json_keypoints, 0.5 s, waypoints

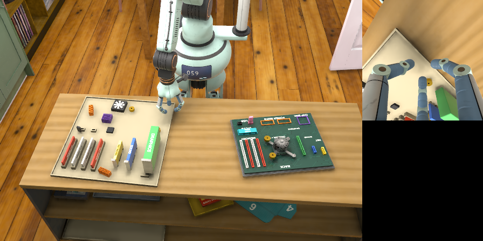R 405 -94 75, 1 1 -100, 97 25 1, 36, tips 0 -26 146, 23 13 146, -23 13 147. Base. Camera 1474 85 1176, -67 -9 -74, -8 100 -4
{"arm": {"points": [404.4, -94.7, 195.0, 377.9, -100.7, 74.8, 432.5, -86.4, 75.3], "thumb": [0.0, -26.1, 146.5], "index": [22.5, 13.1, 146.3], "middle": [-23.0, 13.2, 147.0]}, "base": [0.0, 0.0, 0.000]}

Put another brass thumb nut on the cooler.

{"arm": {"points": [363.7, -269.8, 173.9, 337.3, -278.3, 53.8, 390.9, -261.4, 54.0], "thumb": [0.0, -25.4, 146.5], "index": [22.2, 13.1, 146.1], "middle": [-22.9, 13.0, 147.0]}}
